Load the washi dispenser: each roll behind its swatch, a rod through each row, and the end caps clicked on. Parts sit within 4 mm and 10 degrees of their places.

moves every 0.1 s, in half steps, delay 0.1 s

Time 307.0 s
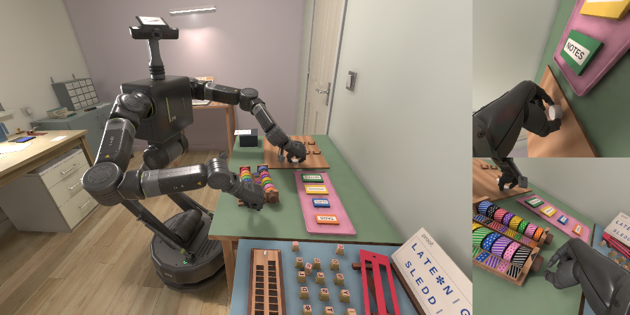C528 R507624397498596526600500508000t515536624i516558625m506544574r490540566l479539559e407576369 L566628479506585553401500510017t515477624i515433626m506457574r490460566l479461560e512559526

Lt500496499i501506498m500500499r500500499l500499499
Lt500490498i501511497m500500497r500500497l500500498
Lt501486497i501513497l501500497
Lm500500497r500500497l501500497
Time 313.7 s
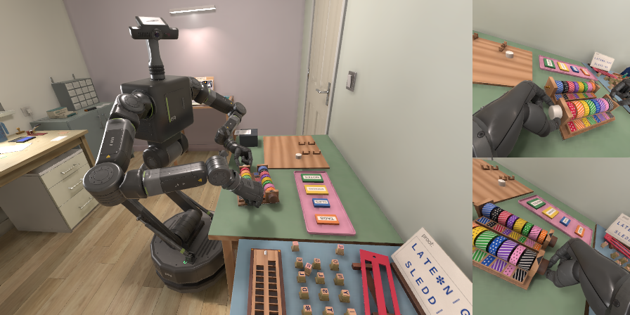C528 R507624400498597526600500507000t514539623i516557625m507544570r490541563l479540556e407577369 L503625466503556417400500497015t515475624i515435626m507455562r490457556l478459551e495590580

Rt501498501r500499501
Rt501501500i500498499 Lt500493499i501506499
Rt501503500i501496499m500500498r500500499l500501499 Lt501500500i500501500
Rm500500497r500501498l500501498 Lt500501500i500499500
Rr500500498 Lt500501500i500499500
Rt501500500i500498500r499500498 Lt500502500i500498500
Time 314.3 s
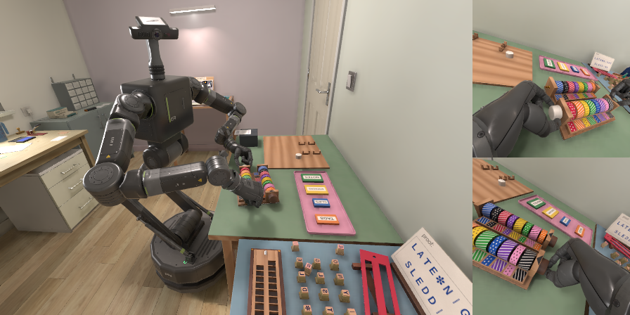C528 R507625400498597526600500507000t515539624i516556625m507544569r490541562l478540556e407577369 L503625466503556417400500497017t515477624i515434626m506455562r490457556l478459551e495590580

Rt501499500i500499500 Lt500502500i500497500
Rt501498500i500500499m500500501r500500501 Lt500504500i500497500
Ri500501500m500500502l501500501 Lt500502500
Rr500500502 Li500496500m500501504r500501502l500501502
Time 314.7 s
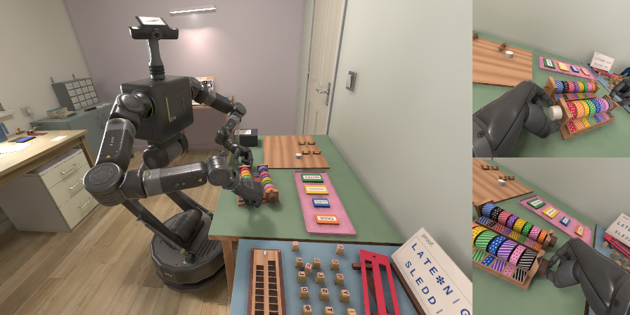C528 R507624400498597526600500507000t515538623i516556625m507544569r490541562l478540555e407577369 L503625466503556417400500497022t515480624i515431626m506455562r490457556l478459551e495590580

Rt501500500i500499500m500499502l500499502 Lt500498500i500497499m500502507r500502506l500502505
Rt501501500i501498499m500499500l500500501 L497498507m500502507r500501504
Rt501500500 L495498515499496498500m500500506r500502504
Rt501499500i500499500 L495498522m500499505r500501505l501500502e494496513
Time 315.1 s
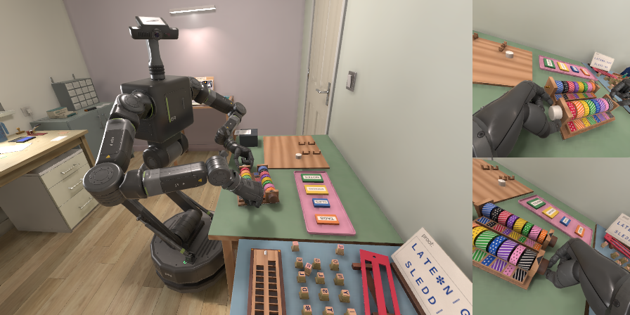C528 R507625400498597526600500507000t515539623i516556625m507543571r490541563l478540557e407577369 L503625466503556417400500496021t515479624i515428625m506457570r490459560l478461555e495590580

Rt501501500i500498500r500500499l500500499 L494498525498494501500i500501500e495494515
Rt501503499i501496499m500501498r500501498l500500498 L497498521l501500502
Ri501496499r500500497 Lr500500502l500500502
Rt501500500i500498499m500501498r500501498
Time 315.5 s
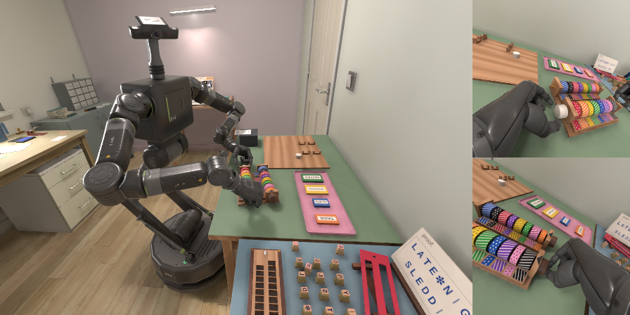C528 R507625400498597526600500507000t515540623i516556625m507544569r490541562l478540556e407577369 L502625470506555417400500493021t515478624i515428625m507456574r490460565l479461557e494589583

Ri500499500 Lm500500501l500500502
Rt500498501i500501500m500500501r500500501
Rt501498501l501500501 Lt500498500i500502500
Rm500499502r500499502l501500502 Lt500492500i500507500
Rt501498500m500499502r500500502 Lt500489500i500511500
Rt501498501m500500502r500500502l500500502 Lt500489500i501510500
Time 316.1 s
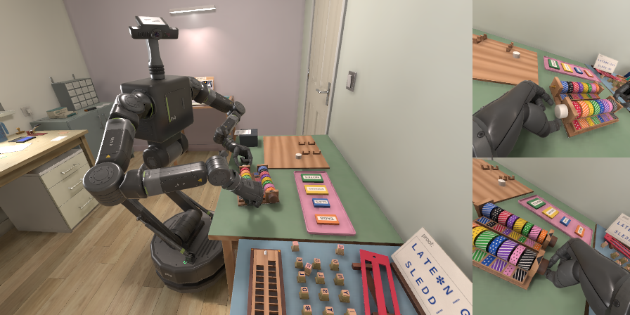C528 R507624400498597526600500507000t515539623i516557625m507544570r490541562l479540556e407577369 L502625470506555417400500493017t515476624i515431625m507457574r490460566l479461560e494589583

Rr500500502 Lt500497499i500503499
Rt501500500i500499500r500500501 Lt500501500i500501500
Rr500500499l500500499 Lt499500500
Rt501499500m500500499 Lt500495499i500505499m500500499r500499499l500500499
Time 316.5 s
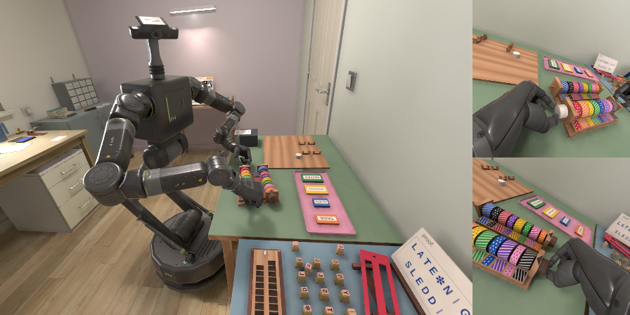C528 R507624400498597526600500507000t515539624i516557625m507544572r490541564l478540558e407577369 L502625470506555417400500493006t515469624i516439625m507456574r490460566l479461560e494589583

Lt500500501i500501500m499500500r500499500l501500500
Rt501498501i500501500m499500500l501500500 Lt501500500
Rr500500501l501500501 Lt501495499i501505499m500500499r500500499l500500499
Rm500500501 Lt500498500i500500501m501500500r500501500l499500500
Lt500496499i500503499
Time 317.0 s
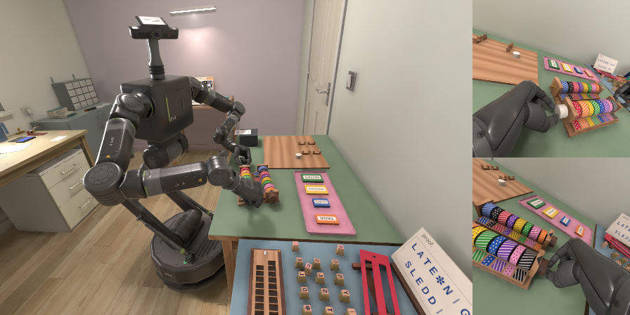C528 R507624400498597526600500507000t515538624i516557625m506544571r490541563l479540557e407577369 L502625470506555417400500493002t515466624i516441625m506456574r490459566l479461559e494589583

Rm500499501r500500501 Lt500496499i500503499m500500498r500500498l500500499
Lt500501501i500499501m499500500r500499500l501500501
Rt501498500m500500501l500500501 Li499497501r500500501
hold
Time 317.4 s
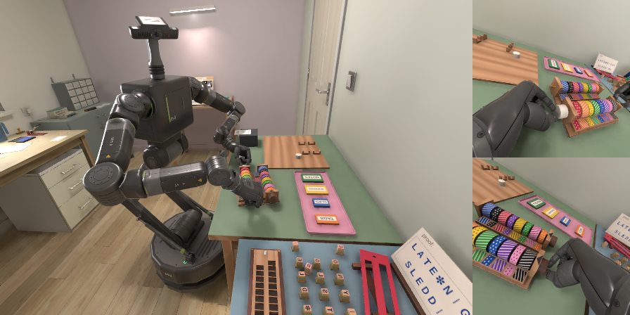C528 R507624400498597526600500507000t515538624i516557625m506543572r490541564l479540558e407577369 L502625470506555417400500493000t516462623i516444625m506456573r490460564l479461559e494589583

Lt500502500m500500501
Rt501500500i500499500 Li500499500
Rt501503499i501496499m500500498r500500499l500500499 L500498500
Rt501504499i501495499m500500497r500500497l500500497
R498498508i501496499m500500497 L500498496
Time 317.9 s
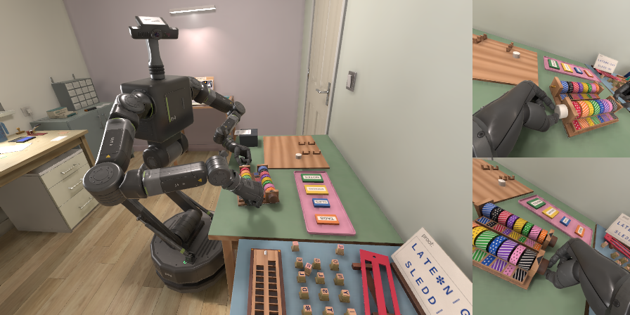C528 R507625400498597526600500507000t515538623i516556625m506544573r490541564l479540558e407577369 L502625470506555417400500493001t515465624i516442625m506456575r490460566l479461560e494589583

R497498511t501501500i500498499m500500497r500500497 L500498493
R495498515t501499501i500499500r500501498l500501498 L500498488t500499500
R495498518t501498501i500500499r500500499l500500499 L500498486
R495498522i500501500m500500501r500500501l501500500 L500498481
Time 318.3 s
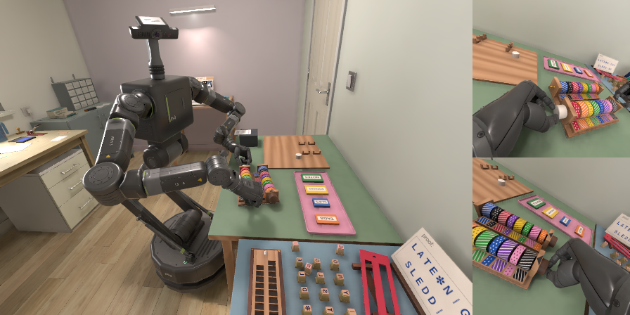C528 R507624401499597525600500506000t514540623i516556625m507544569r490541561l478540555e407576369 L503625469506555417400500493003t514467624i516441625m506456575r490460566l479461560e494590582

R494500525t501498501l501499502 L499498479t503498500
R494500528t501497501m500500502r500500502 L499498477t504497500
R495500529 L499498477
R496500531m500500502r500500502l500500501 L498500475t505496500i500500501
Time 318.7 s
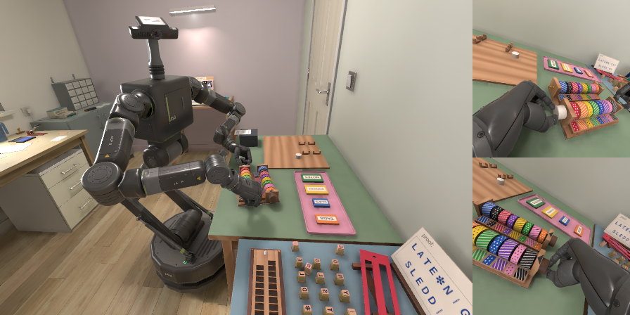C528 R506624401499597524600500505000t514540623i516559625m507544570r490541562l479539557e406576369 L503625468506556417400500492003t512467624i516441625m506456575r490460566l479461560e495590581

R497502533 Lt506496500
Rl500500501 Lt507496500i500499501
Ri500498500 Lt508495500
R501502528m500500501l500500501 L497500481
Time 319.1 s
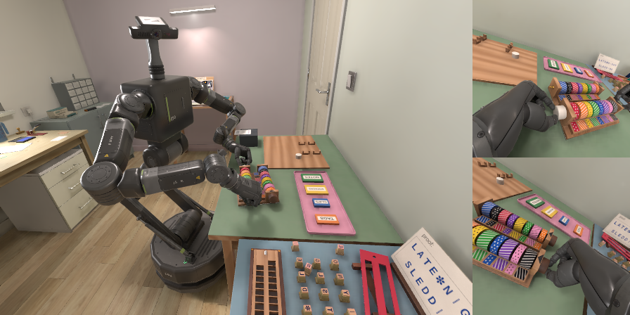C528 R506624401499597523600500505000t513540623i515560625m507544572r490541564l479539558e406576369 L503625469507556417400500492003t512467625i516442625m506456574r490460566l479461560e495590581

R502502522r500500501 L498500485
R503502517 L497500492t509495499
R503502512t502497501 L499500498
R504500510 L499500503
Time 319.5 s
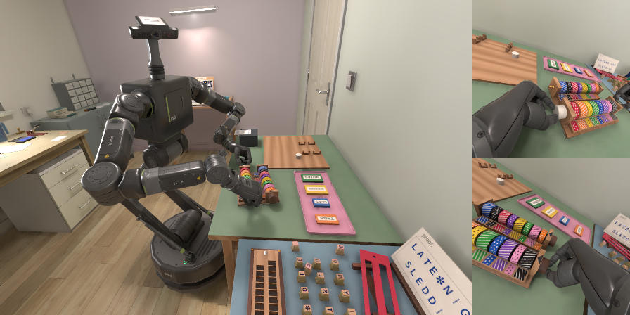C528 R506624401499597525600500505000t514539624i516559626m507544573r490541565l479539558e407576369 L503625469506556417400500493002t514465625i516440626m506456575r490460566l479461560e494590582

R503500505 L499498506t507496498
R503500501 L500498507
R501500497 L500498507t504496498
hold
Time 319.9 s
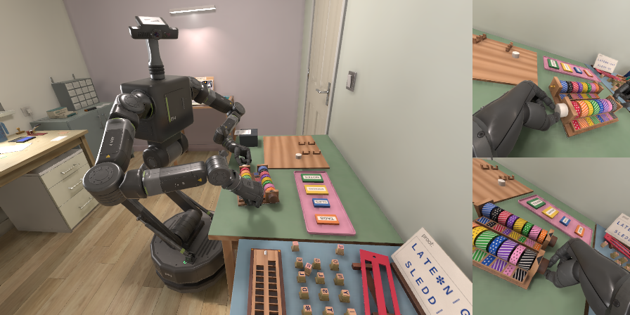C528 R507624400498597526600500507000t515537624i516558625m507544573r490541565l479539558e407577369 L502625470506555417400500493001t519465624i516440626m506456574r490460566l479461560e494590583

Rt500499500 L500496504t501497499
Lt499498500
R500498500 Lt498498500
Lt497499500
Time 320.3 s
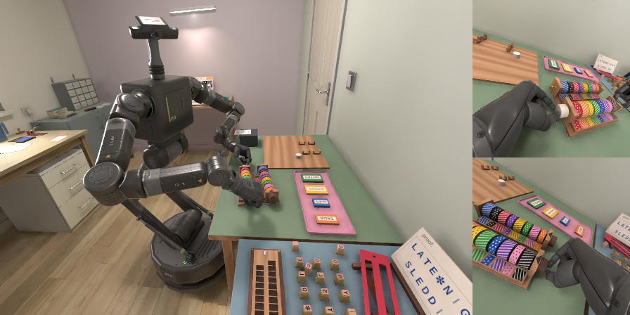C528 R507625400498597526600500507000t515536624i516558625m507544573r490541565l479539558e407577369 L502625470506555417400500493000t520463624i516441626m506456574r490460566l479461560e493590584

Lt497500500
Rt500499500i500501500m500500502r500499501l500500501 Lt497502500
L500502500t498503501
hold
